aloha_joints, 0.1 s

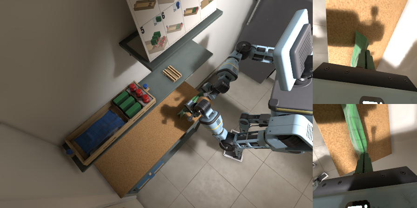R joints 113 5 -95 92 -129 83 18, 550 63 843, 52 3 -86, 82 -29 49, 2. L joints 61 11 -11 105 17 -104 -91, 600 219 840, 47 -10 -88, 83 -28 48, 2. Torso joints 367. Base. Camera 521 746 1978, 23 -38 -90, -90 -43 -4
[1.073, 0.188, -0.199, 1.836, 0.300, -1.822, -1.580, 0.02, 1.966, 0.080, -1.656, 1.606, -2.249, 1.444, 0.316, 0.02, 0.367, 0.000, 0.000, 0.000]

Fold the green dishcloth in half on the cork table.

[1.068, 0.184, -0.183, 1.907, 0.286, -1.779, -1.570, 0.00, 2.017, 0.070, -1.671, 1.653, -2.307, 1.506, 0.360, 0.00, 0.367, 0.000, 0.000, 0.000]
